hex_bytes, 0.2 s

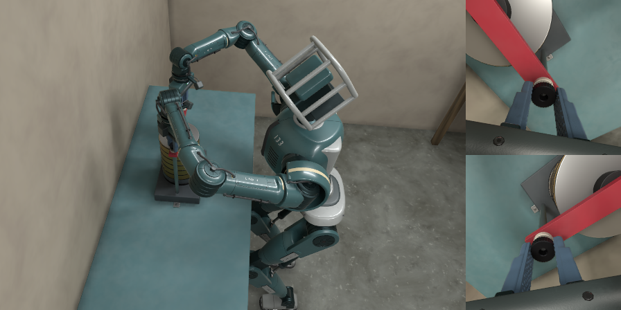R -140 1038 1207, -1 100 0, -42 0 -91, 26. L -154 1039 983, 0 100 0, 63 0 -78, 27. Base. Camera 1353, 4 74 67, 100 -5 0

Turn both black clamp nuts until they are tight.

8048088018037FED40FFF8008008007FD802D45FFF800800800
